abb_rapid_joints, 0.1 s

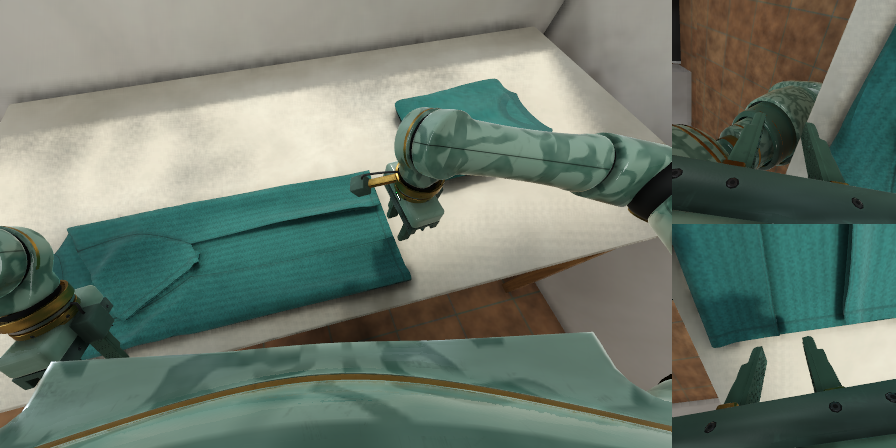R joints 71 39 -80 123 107 -117 16, 376 -134 864, 0 0 -100, 96 26 0, 40. L joints 19 94 -47 143 121 -93 -1, 151 324 871, -51 -15 -85, 82 21 -53, 40. Torso joints 296. Base. Camera 146 -4 1312, 47 -2 -88, -5 -100 0
T_ROB_R: MoveAbsJ [71.1,38.7,-79.9,123.5,107.4,-117.4,16.0], vmax, fine, tool0;
T_ROB_R: g_MoveTo 40.3;
T_ROB_L: MoveAbsJ [19.4,94.0,-46.8,142.6,121.3,-93.4,-0.6], vmax, fine, tool0;
T_ROB_L: g_MoveTo 40.1;
Set_torso [295.6];
Set_base [0.0,0.0,0.0];

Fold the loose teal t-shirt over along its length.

T_ROB_R: MoveAbsJ [71.1,38.6,-79.9,123.3,107.3,-117.4,15.9], vmax, fine, tool0;
T_ROB_L: MoveAbsJ [19.4,93.9,-46.8,142.4,121.4,-93.6,-0.6], vmax, fine, tool0;
Set_base [-17.0,-29.3,2.3];
